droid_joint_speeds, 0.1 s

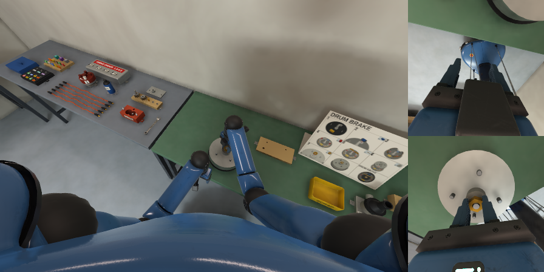R joints -15 15 91 0 -106 -113, 507 -100 987, 0 0 -100, -78 -62 0, 29. L joints -34 -5 110 0 -105 13, 343 34 955, 0 0 -100, -36 -93 0, 68. Torso joints 836. Base. Camera 99 3 1747, 53 3 -85, 6 -100 0

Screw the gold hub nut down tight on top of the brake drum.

[0.01, 0.00, 0.00, 0.01, 0.01, 2.21, 1.00, 0.01, 0.01, -0.01, 0.00, 0.00, -0.01, 0.28, 0.000, 0.000, 0.000, 0.00]
